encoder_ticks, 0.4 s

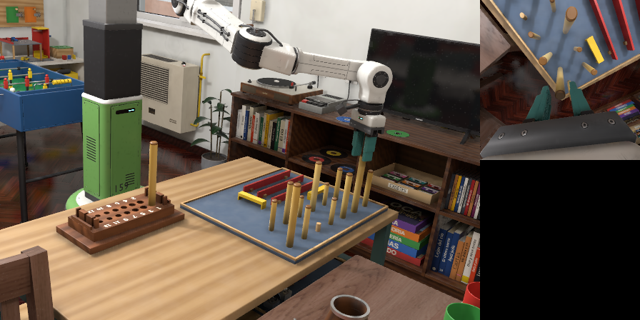R joints 21 74 -92 74 75 -84 -13, 951 110 192, 0 0 -100, -92 38 0, 38. Torso joints 541. Base. Camera 1621 -1225 658, -61 72 -33, 74 66 8
2290,2893,1004,2892,2903,1092,1895,38,541,0,0,2048

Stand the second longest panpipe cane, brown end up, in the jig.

2288,2888,1000,2887,2899,1099,1893,0,541,0,0,2048
